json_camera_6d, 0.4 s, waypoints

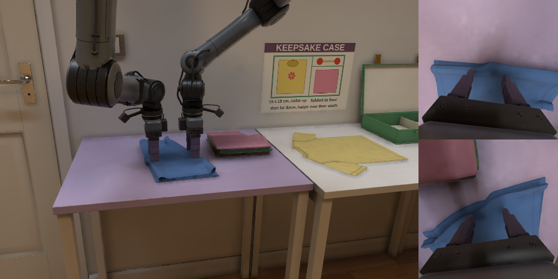R -55 37 1128, -1 94 34, 24 33 -91, 62. L -182 46 1099, -1 94 34, -24 -33 91, 62. Base. Camera 455, 1 -94 -33
{"right": {"position": [-0.055, 0.037, 1.128], "rotation": [0.970, -0.072, 0.231, 0.242, 0.331, -0.912], "gripper": 0.062}, "left": {"position": [-0.182, 0.046, 1.099], "rotation": [-0.971, 0.068, -0.229, -0.239, -0.330, 0.913], "gripper": 0.062}, "base": [0.000, 0.000, 0.000]}

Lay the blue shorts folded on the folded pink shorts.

{"right": {"position": [-0.055, 0.058, 1.135], "rotation": [0.970, -0.071, 0.231, 0.241, 0.332, -0.912], "gripper": 0.062}, "left": {"position": [-0.182, 0.067, 1.106], "rotation": [-0.971, 0.071, -0.228, -0.239, -0.322, 0.916], "gripper": 0.062}, "base": [0.000, 0.000, 0.000]}
